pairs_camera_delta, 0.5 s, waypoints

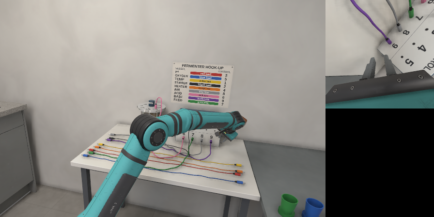R 375 186 1304, -6 54 84, -65 -66 38, 25. Camera 652, 4 -95 -30

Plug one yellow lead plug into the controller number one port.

position x=+31 y=+8 z=-63 rotation rx=-16.9 ry=+32.3 rz=-2.0
